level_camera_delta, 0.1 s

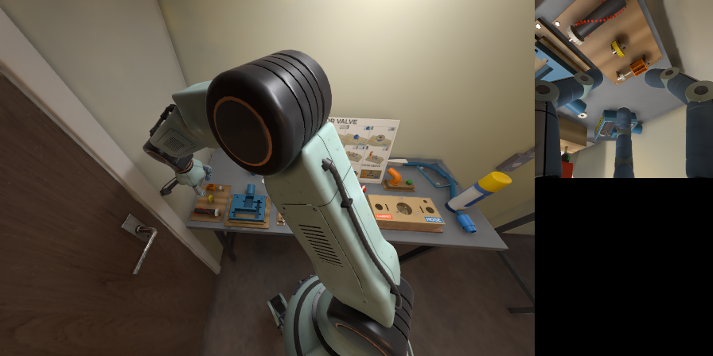R -248 531 396, -1 97 25, -39 -23 89, 50, tips 0 -33 147, 29 17 147, -29 17 147. Base. Camera 690, 0 78 63, 100 0 0

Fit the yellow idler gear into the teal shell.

R499522510492516502501i500500500m500500500 B500500500
